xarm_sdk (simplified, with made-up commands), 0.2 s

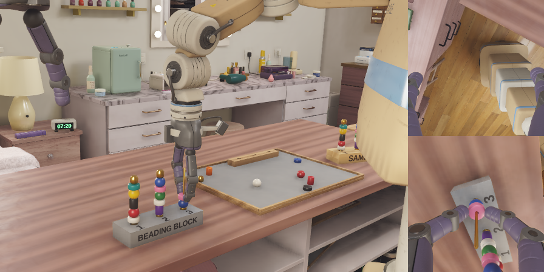R 440 -144 66, 0 0 -100, -67 75 0, 18, tips 0 -17 146, 0 18 147. L 454 282 307, 0 0 -100, 0 -100 0, 126, tips 0 75 146, 0 -74 147. Base. Camera 95 687 410, 34 -91 -25, -93 -36 4
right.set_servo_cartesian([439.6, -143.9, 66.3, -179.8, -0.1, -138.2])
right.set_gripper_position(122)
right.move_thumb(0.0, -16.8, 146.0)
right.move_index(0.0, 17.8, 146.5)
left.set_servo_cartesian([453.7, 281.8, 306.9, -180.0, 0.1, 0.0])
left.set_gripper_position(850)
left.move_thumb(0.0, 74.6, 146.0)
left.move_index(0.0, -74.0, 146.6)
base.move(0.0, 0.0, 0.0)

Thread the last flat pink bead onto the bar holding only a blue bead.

right.set_servo_cartesian([439.7, -143.9, 66.5, -179.8, 0.0, -138.3])
right.set_gripper_position(21)
right.move_thumb(0.0, -14.1, 145.2)
right.move_index(0.0, 13.8, 145.5)
left.set_servo_cartesian([453.7, 281.7, 306.9, -180.0, 0.1, 0.0])
